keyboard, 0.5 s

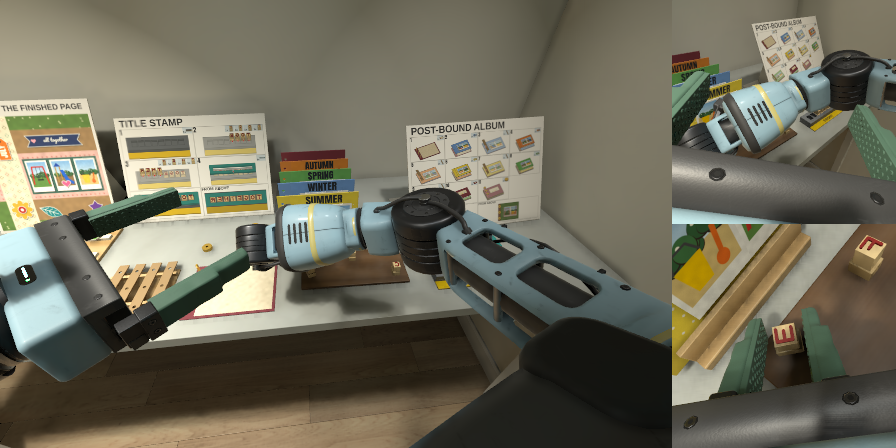R -53 489 490, 46 65 60, 79 0 -61, 29. L -131 167 193, 65 7 76, 75 9 -65, 110. Base. Camera 1327, 0 64 77, 100 0 0

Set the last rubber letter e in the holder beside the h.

R> r8 x20
